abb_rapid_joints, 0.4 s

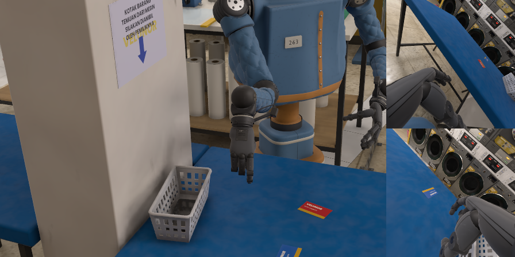R joints 39 -8 38 93 -22 -78 -11, 567 -443 133, 0 -1 -100, 86 -51 1, 37, tips 17 10 114, 27 83 116, 6 44 75, -13 40 67. L joints -17 35 -21 115 65 -33 47, 312 103 42, -10 -94 -34, -90 -5 42, 96, tips 17 13 122, 29 -106 124, 6 -107 125, -18 -107 121. Torso joints 391. Camera 1845 -1043 960, -85 30 -43, 36 93 -6
T_ROB_R: MoveAbsJ [38.7,-8.1,37.6,93.2,-21.8,-78.2,-11.3], vmax, fine, tool0;
T_ROB_R: g_MoveTo 37.1;
T_ROB_R: Set_thumb [17.2,9.8,113.9];
T_ROB_R: Set_index [27.1,83.0,115.6];
T_ROB_R: Set_middle [5.6,43.8,75.3];
T_ROB_R: Set_ring [-13.1,40.2,66.7];
T_ROB_L: MoveAbsJ [-16.9,34.6,-21.4,114.9,64.5,-33.1,46.7], vmax, fine, tool0;
T_ROB_L: g_MoveTo 96.0;
T_ROB_L: Set_thumb [16.8,12.6,122.0];
T_ROB_L: Set_index [29.1,-105.9,123.5];
T_ROB_L: Set_middle [5.6,-106.9,124.6];
T_ROB_L: Set_ring [-18.0,-107.0,121.0];
Set_torso [391.0];

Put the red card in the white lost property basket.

T_ROB_R: MoveAbsJ [32.2,-9.0,23.8,90.4,-24.9,-73.4,22.6], vmax, fine, tool0;
T_ROB_R: g_MoveTo 37.5;
T_ROB_R: Set_thumb [17.3,9.5,113.9];
T_ROB_R: Set_index [27.1,82.8,116.1];
T_ROB_R: Set_middle [5.6,44.2,74.6];
T_ROB_R: Set_ring [-13.1,40.2,66.3];
